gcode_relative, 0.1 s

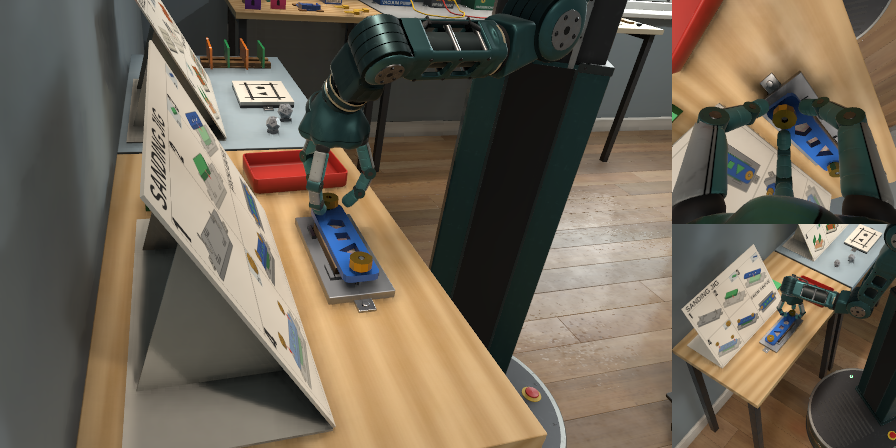R 253 -305 57, 1 0 -100, 64 77 1, 42, tips 0 -29 152, 25 15 152, -26 15 152. Base. Camera 949 -176 432, -85 -14 -51, -21 97 9

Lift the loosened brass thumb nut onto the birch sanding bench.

G91 G1 X0.0 Y0.0 Z0.0 A0.1 B0.0 C-11.7 S42.8
M100 (thumb) 0.0 1.2 -0.1
